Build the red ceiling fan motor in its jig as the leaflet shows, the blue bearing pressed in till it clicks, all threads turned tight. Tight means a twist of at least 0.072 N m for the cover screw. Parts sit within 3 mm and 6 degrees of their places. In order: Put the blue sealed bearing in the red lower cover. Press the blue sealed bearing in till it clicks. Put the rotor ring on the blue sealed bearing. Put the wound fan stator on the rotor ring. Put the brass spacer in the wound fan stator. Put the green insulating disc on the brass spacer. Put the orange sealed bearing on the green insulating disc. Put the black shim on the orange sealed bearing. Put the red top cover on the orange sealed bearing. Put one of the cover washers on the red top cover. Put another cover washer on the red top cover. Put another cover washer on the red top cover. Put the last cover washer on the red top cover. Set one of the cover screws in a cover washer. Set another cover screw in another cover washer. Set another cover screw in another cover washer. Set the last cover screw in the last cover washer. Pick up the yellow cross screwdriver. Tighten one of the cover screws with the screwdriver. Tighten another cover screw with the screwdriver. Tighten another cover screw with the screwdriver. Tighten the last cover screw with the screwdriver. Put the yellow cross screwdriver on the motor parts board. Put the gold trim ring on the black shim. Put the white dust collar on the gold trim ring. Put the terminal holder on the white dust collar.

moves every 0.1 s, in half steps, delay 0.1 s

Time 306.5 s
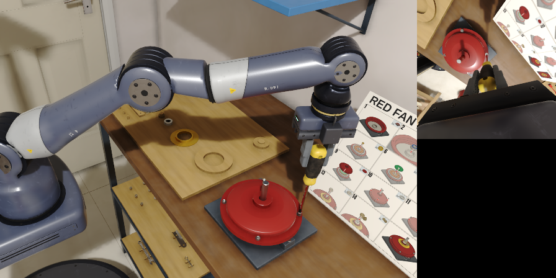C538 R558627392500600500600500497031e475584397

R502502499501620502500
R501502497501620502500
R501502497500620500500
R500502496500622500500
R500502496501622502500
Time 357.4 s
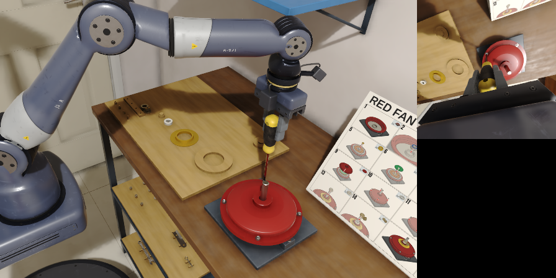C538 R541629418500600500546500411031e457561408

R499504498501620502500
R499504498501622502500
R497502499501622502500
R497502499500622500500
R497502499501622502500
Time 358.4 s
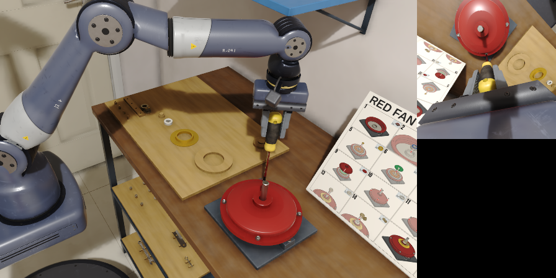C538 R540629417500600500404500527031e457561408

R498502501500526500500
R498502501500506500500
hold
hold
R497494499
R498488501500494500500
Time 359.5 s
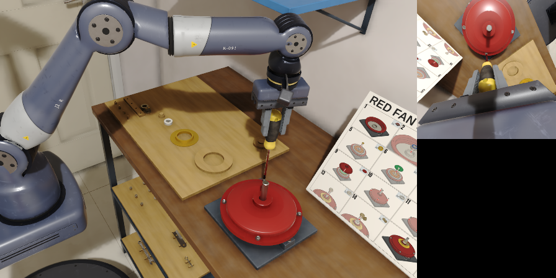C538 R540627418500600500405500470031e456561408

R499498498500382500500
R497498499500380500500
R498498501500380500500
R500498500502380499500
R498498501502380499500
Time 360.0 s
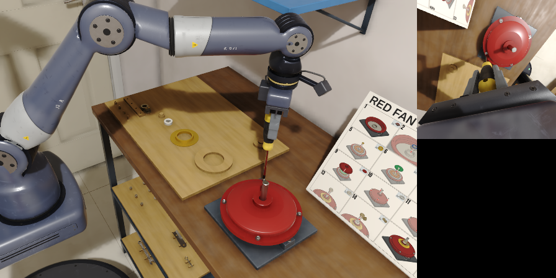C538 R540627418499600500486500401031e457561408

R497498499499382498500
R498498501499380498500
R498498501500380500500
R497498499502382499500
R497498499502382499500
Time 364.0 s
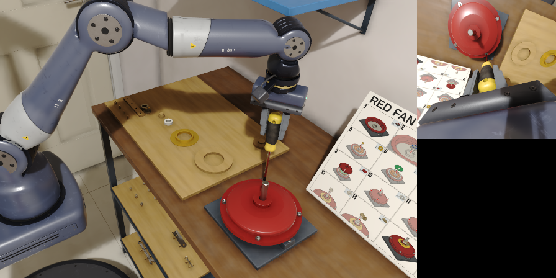C538 R540629417501600500408500538031e456561408

R500494500
R500488500501492502500
R498488501500450500500
R497494499500406500500
R497496499500386500500
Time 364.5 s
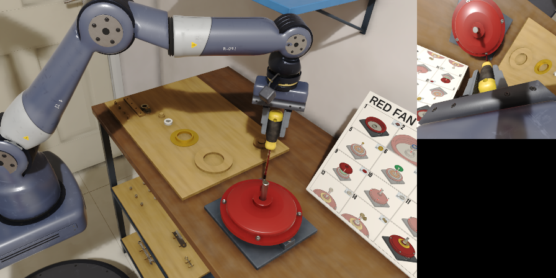C538 R540627418500600500401500514031e456561408

R499498498502382499500
R500498500502382499500
R499498498500380500500
R498498501499380498500
R498498501501382497500
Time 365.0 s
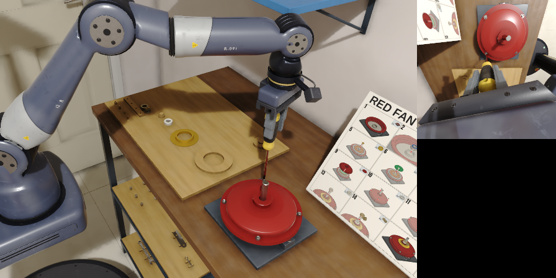C538 R540627418500600500453500412031e457561408

R498498501502380499500
R499498498500380500500
R497498499500380500500
R497498499500380500500
R498498501499382498500
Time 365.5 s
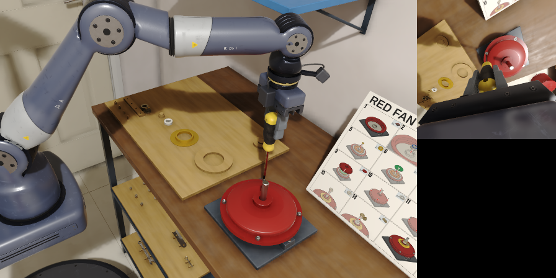C538 R540627418499600500560500420031e457561408

R498498501501382497500
R497498499502380499500
R496498497500380500500
R497498499500380500500
R498498501499380498500
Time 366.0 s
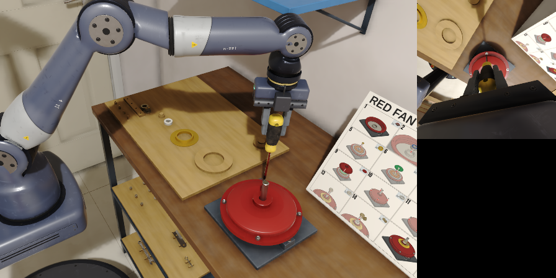C538 R540627418500600500600500508031e457561408

R497498499501382497500
R497498499502382499500
R496500497500380500500
R497502499500388500500
R497506499500430500500
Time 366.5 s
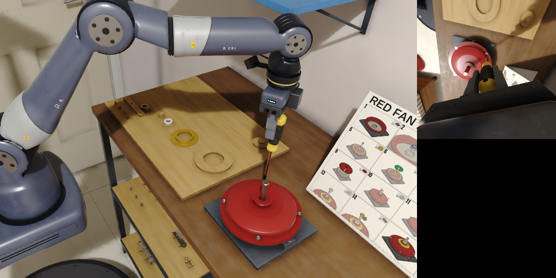C538 R540628418500600500537500593031e456561408

R497512499500484500500
R497508499500546500500
R498506501500594500500
R500504500500616500500
R500504500500622500500
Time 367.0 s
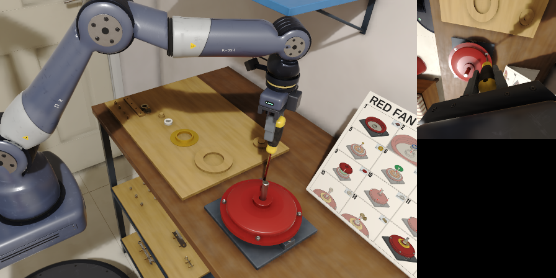C538 R540629418500600500559500580031e456561408

R500504500500620500500
R500504500500620500500
R499504498501622502500
R499504498501622502500
R499504498499622503500
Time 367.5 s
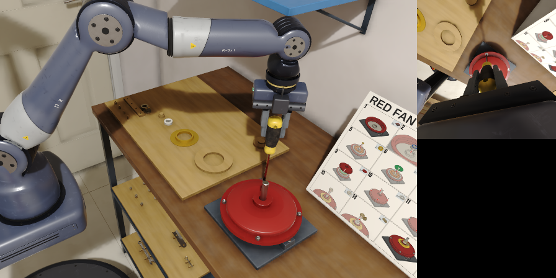C538 R540629418500600500598500481031e456561408

R499504498499620503500
R499504498499622503500
R497504499498622501500
R497504499498620501500
R497504499501620502500
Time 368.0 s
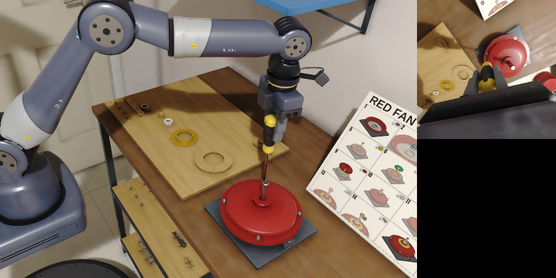C538 R540629418501600499515499401031e457561409

R498502496501622502500
R497502499501622502500
R497502499501622502500
R497502499501620502500
R497502499501622502500
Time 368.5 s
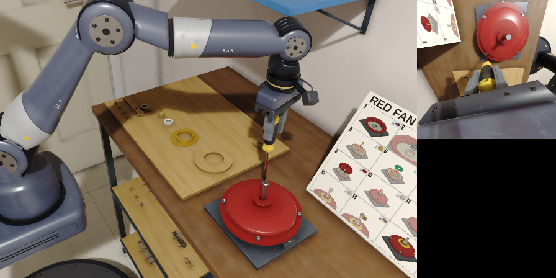C538 R540629417500600500417500444031e457561408

R497502499501622502500
R496502502500622500500
R496502502500612500500
R498502501501570502500
R499502498501526502500
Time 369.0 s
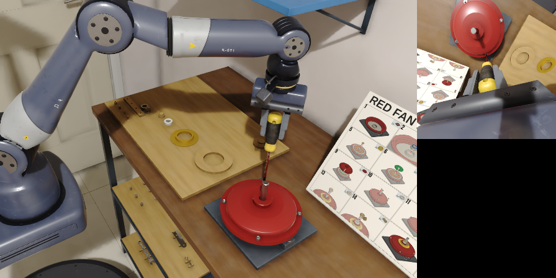C538 R540629417500600500407500536031e456561408

hold
hold
R498494501500502500500
R498488501500494500500
R497488499500450500500
R499494498502406499500
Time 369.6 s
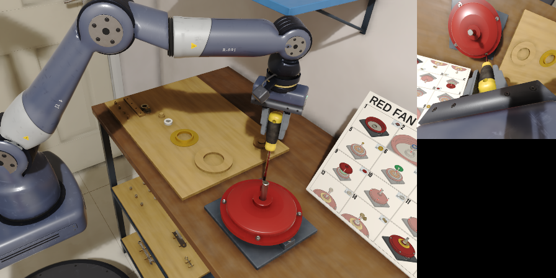C538 R540628418500600500405500532031e456561408

R499496498502386499500
R499498498500382500500
R498498501499380498500
R498498501500380500500
R498498501500382500500
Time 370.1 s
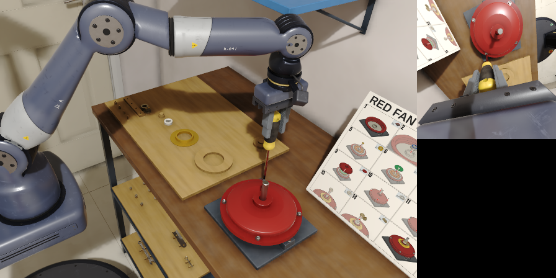C538 R540627417500600500420500440031e457561408

R500500500502380499500
R497498499502380499500
R497498499500382500500
R498498501499382498500
R498498501501380497500
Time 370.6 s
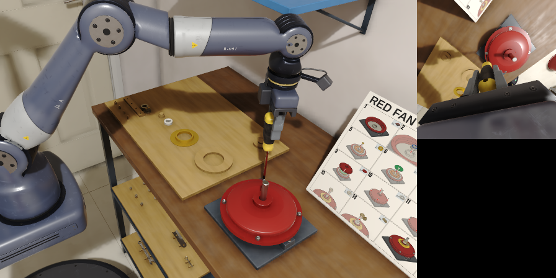C538 R540627418500600500519500402031e457561408

R497496499502380499500
R497498499500380500500
R497500499499382498500
R497498499499380498500
R497496499500380500500
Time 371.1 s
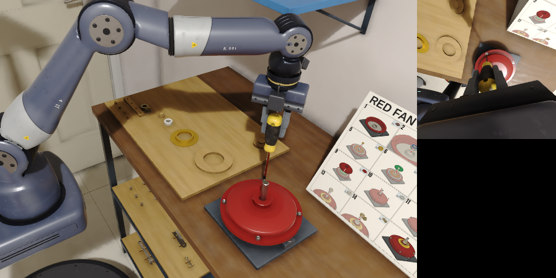C538 R540628418500600500597500474031e457561408

R497498499500380500500
R497500499502380499500
R497498499502380499500
R497498499499380498500
R497502499499390498500
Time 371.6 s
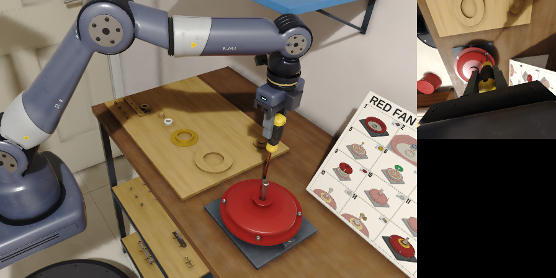C538 R540627418500600500565500576031e457561408

R497508499500432500500
R499512498502484499500
R499508498502546499500
R498506501500594500500
R498504501498616501500
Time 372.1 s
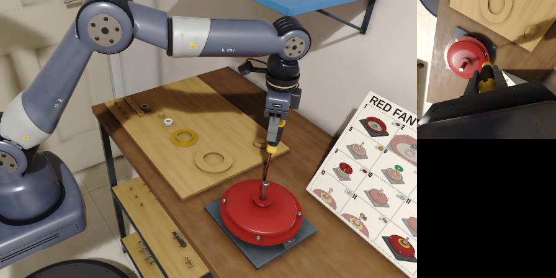C538 R540629418500600500532500595031e456561408

R500504500501622502500
R500504500501622502500
R500504500500620500500
R500504500498622501500
R499504498501622502500
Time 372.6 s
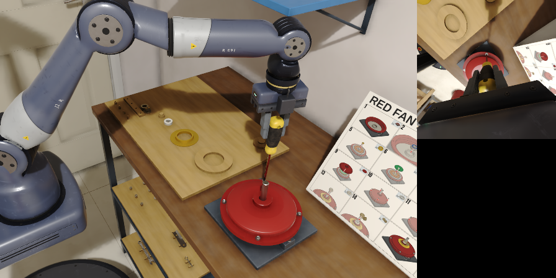C538 R540629418501600500600499504031e457561409

R499504498501622502500
R499504498500622500500
R499504498499622503500
R499504498499622503500
R497504499500620500500
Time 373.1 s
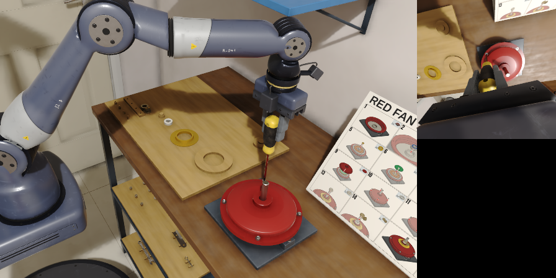C538 R541629418500600500556500417031e457561408

R497504499500620500500
R497504499501620502500
R499502498501622502500
R497502499501624502500
R497502499501622502500
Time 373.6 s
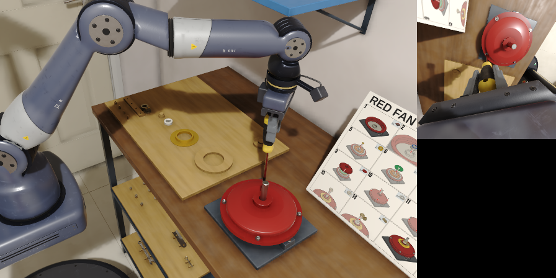C538 R540629417500600500451500413031e457561408

R497502499501620502500
R497502499501622502500
R496502502498624501500
R496502502498612501500
R497502499500570500500
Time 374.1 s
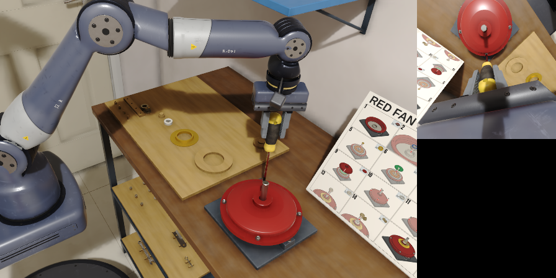C538 R540629417500600500400500508031e457561408

hold
R499502498501506502500
hold
R498502501500502500500
hold
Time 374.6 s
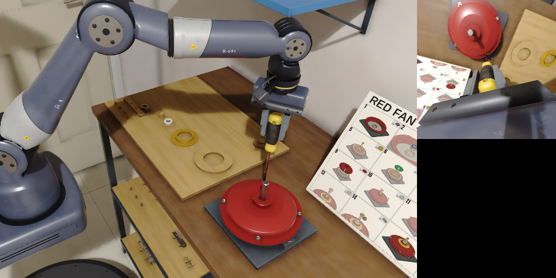C538 R540629417500600500408500538031e457561408

hold
R498494501
R498488501500492500500
R497486499500450500500
R499492498500406500500
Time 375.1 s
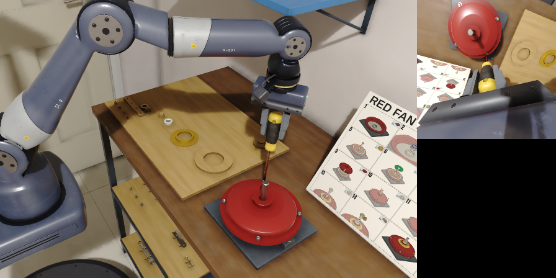C538 R540628418500600500407500536031e456561408

R499498498502386499500
R499500498502382499500
R497498499500380500500
R498498501500380500500
R498498501500382500500
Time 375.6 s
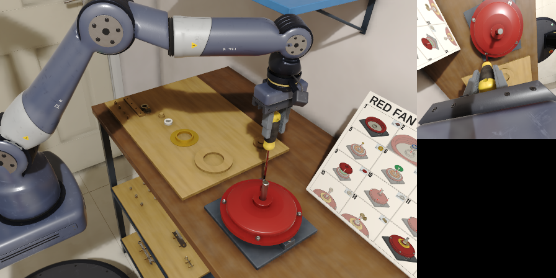C538 R540628417500600500420500440031e457561408

R499498498502380499500
R500498500502380499500
R498498501499380498500
R498498501499380498500
R497498499502380499500
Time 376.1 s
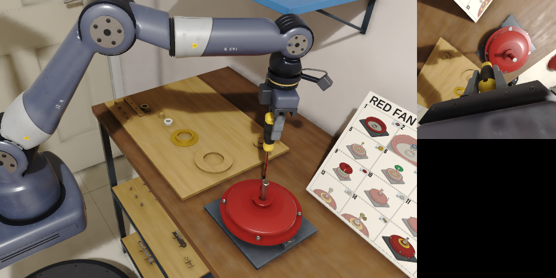C538 R540628418500600500530500405031e457561409

R497498499502382499500
R497498499500380500500
R497498499499382498500
R497500499499382498500
R497498499500380500500
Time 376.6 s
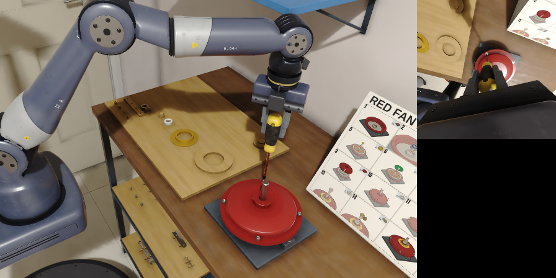C538 R540628418500600500599500485031e456561408

R498498501500380500500
R497498499502380499500
R497498499502380499500
R497498499502382499500
R497502499499388498500
